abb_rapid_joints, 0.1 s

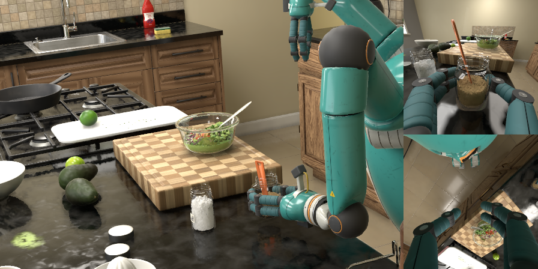R joints 156 40 -70 92 135 -103 5, 301 43 291, 0 0 -100, 0 100 0, 36, tips 0 -27 145, 12 26 147, -12 26 147. L joints 19 135 -84 133 67 87 89, 300 400 60, 84 -54 -9, -54 -84 -2, 46, tips 0 35 145, 12 -29 146, -12 -28 146. Torso joints 399. Camera -106 1622 599, 39 -87 -30, -92 -38 -8
T_ROB_R: MoveAbsJ [156.1,40.3,-69.9,92.1,135.0,-103.0,5.5], vmax, fine, tool0;
T_ROB_R: g_MoveTo 35.9;
T_ROB_R: Set_thumb [0.0,-27.0,145.3];
T_ROB_R: Set_index [11.5,26.1,146.6];
T_ROB_R: Set_middle [-11.5,26.1,146.6];
T_ROB_L: MoveAbsJ [19.0,135.3,-84.2,133.0,66.8,87.0,88.6], vmax, fine, tool0;
T_ROB_L: g_MoveTo 46.1;
T_ROB_L: Set_thumb [0.0,34.7,144.7];
T_ROB_L: Set_index [11.5,-28.6,146.2];
T_ROB_L: Set_middle [-11.5,-28.5,146.3];
Set_torso [398.8];

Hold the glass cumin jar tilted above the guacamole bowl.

T_ROB_R: g_MoveTo 35.7;
T_ROB_R: Set_thumb [0.0,-27.3,146.0];
T_ROB_R: Set_index [11.5,25.7,147.0];
T_ROB_R: Set_middle [-11.5,25.7,147.0];
T_ROB_L: MoveAbsJ [20.1,142.1,-78.8,132.3,65.0,85.2,95.4], vmax, fine, tool0;
T_ROB_L: g_MoveTo 31.6;
T_ROB_L: Set_thumb [0.0,0.2,131.9];
T_ROB_L: Set_index [11.5,0.4,136.2];
T_ROB_L: Set_middle [-11.5,0.6,136.3];
